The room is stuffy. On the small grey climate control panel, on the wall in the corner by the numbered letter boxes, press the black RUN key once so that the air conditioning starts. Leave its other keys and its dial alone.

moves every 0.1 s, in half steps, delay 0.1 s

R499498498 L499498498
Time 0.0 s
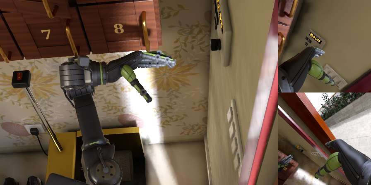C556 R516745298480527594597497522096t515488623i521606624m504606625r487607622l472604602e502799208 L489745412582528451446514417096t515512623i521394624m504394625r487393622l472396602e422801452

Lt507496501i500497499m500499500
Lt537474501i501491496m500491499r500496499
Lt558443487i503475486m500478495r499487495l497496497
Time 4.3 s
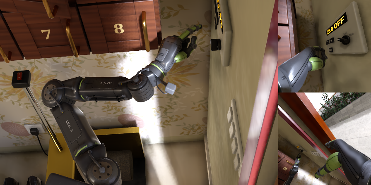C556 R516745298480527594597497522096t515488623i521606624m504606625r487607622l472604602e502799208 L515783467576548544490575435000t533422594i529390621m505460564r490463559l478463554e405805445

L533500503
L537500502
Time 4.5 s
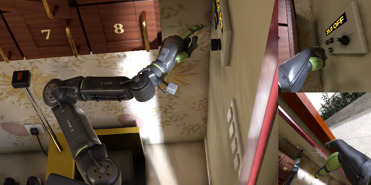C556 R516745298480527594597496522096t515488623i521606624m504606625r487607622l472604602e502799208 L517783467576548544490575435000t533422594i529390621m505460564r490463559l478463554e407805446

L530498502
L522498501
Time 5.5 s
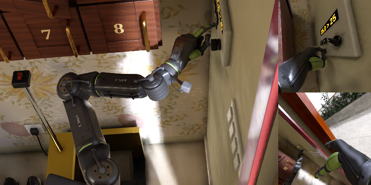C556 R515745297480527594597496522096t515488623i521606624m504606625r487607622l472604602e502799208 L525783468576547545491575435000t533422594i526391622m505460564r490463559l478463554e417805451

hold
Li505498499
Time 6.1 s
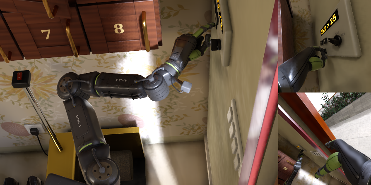C556 R516745297480527594597496522096t515488623i521606624m504606625r487607622l472604602e502799208 L525783468576547545492575435000t533422594i527391622m505460564r490463559l478463554e417805451

L475500494i506497499
L462490478
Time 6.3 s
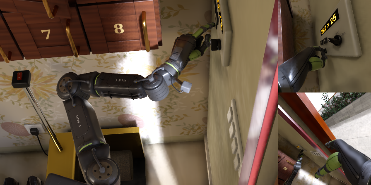C556 R516745298480527594597496522096t515488623i521606624m504606625r487607622l472604602e502799208 L525783468576547544491575435000t533422594i530390621m505460564r490463559l478463554e416805450

L462480459i500501500
L466476447i497502501
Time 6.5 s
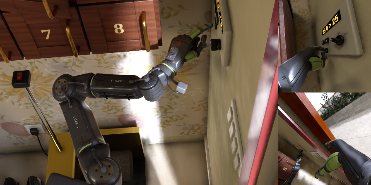C556 R517745298480527594597497522096t515488623i521606624m504606625r487607622l472604602e502799208 L521783466576548544490575435000t533422594i533388621m505460564r490463559l478463554e412805449

L469474443i496501501
L473478450
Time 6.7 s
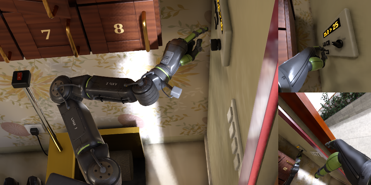C556 R516745298480527594597497522096t515488623i521606624m504606625r487607622l472604602e502799208 L518781461576548544490575435000t533422594i532389621m505460564r490463559l478463554e411805448

L479482461
L488488472
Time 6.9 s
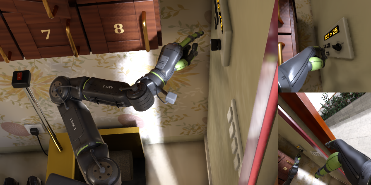C556 R516745298480527594597496522096t515488623i521606624m504606625r487607622l472604602e502799208 L514778455576548544490575435000t533422594i529389621m505460564r490463559l478463554e411805448

L494492483i500501500
hold
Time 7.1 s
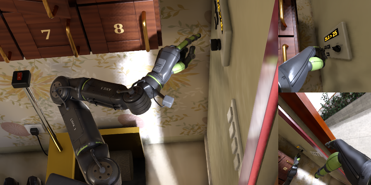C556 R516745298480527594597497522096t515488623i521606624m504606625r487607622l472604602e502799208 L513777452576548544490575435000t533422594i529390622m505460564r490463559l478463554e412805448

L499498498
hold
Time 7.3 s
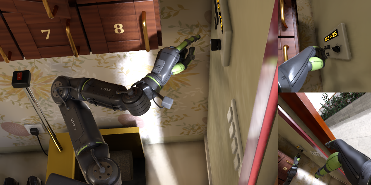C556 R516745298480527594597497522096t515488623i521606624m504606625r487607622l472604602e502799208 L512777452576548544490575435000t533422594i529390622m505460564r490463559l478463554e412805449

hold
hold
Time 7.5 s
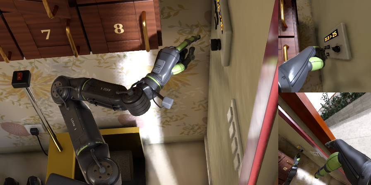C556 R516745298480527594597497522096t515488623i521606624m504606625r487607622l472604602e502799208 L512777452576548544490575435000t533422594i529391622m505460564r490463559l478463554e412805449

hold
L499496498
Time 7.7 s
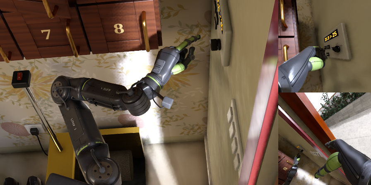C556 R516745298480527594597497522096t515488623i521606624m504606625r487607622l472604602e502799208 L512777452576548544490575435000t533422594i529391622m505460564r490463559l478463554e412805449

hold
hold
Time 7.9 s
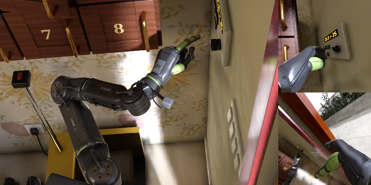C556 R516745298480527594597497522096t515488623i521606624m504606625r487607622l472604602e502799208 L512777452576548544490575435000t533422594i529391622m505460564r490463559l478463554e412805449

hold
hold
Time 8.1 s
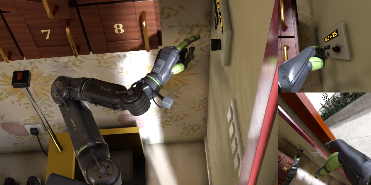C556 R516745298480527594597497522096t515488623i521606624m504606625r487607622l472604602e502799208 L512777452576549544490575435000t533422594i529391622m505460564r490463559l478463554e412805449

hold
hold
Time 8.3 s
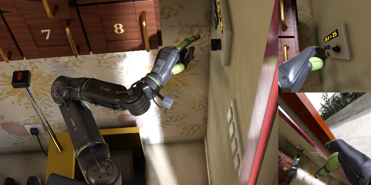C556 R516745298480527594597497522096t515488623i521606624m504606625r487607622l472604602e502799208 L512777452576549544490575435000t533422594i529391622m505460564r490463559l478463554e412805449

hold
hold
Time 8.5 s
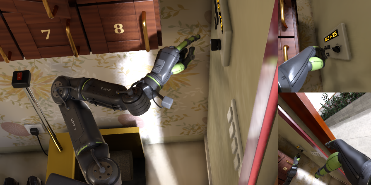C556 R516745298480527594597497522096t515488623i521606624m504606625r487607622l472604602e502799208 L512777452576548544490575435000t533422594i529391622m505460564r490463559l478463554e412805449

hold
hold
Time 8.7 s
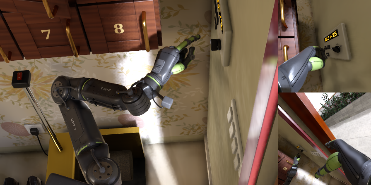C556 R516745298480527594597497522096t515488623i521606624m504606625r487607622l472604602e502799208 L512777452576549544490575435000t533422594i529391622m505460564r490463559l478463554e412805449

hold
hold
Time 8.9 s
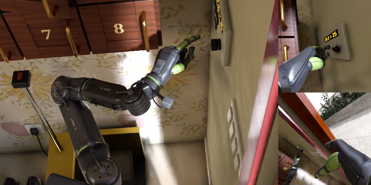C556 R516745298480527594597497522096t515488623i521606624m504606625r487607622l472604602e502799208 L512777452576549544490575435000t533422594i529391622m505460564r490463559l478463554e412805449

hold
hold
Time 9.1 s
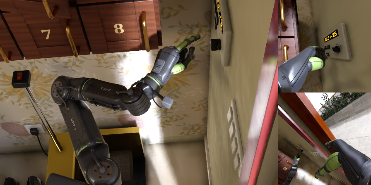C556 R516745298480527594597497522096t515488623i521606624m504606625r487607622l472604602e502799208 L512777452576549544490575435000t533422594i529391622m505460564r490463559l478463554e412805449

hold
hold
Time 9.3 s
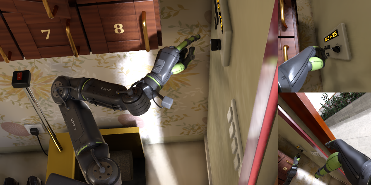C556 R516745298480527594597497522096t515488623i521606624m504606625r487607622l472604602e502799208 L512777452576549544490575435000t533422594i529391622m505460564r490463559l478463554e412805449

done
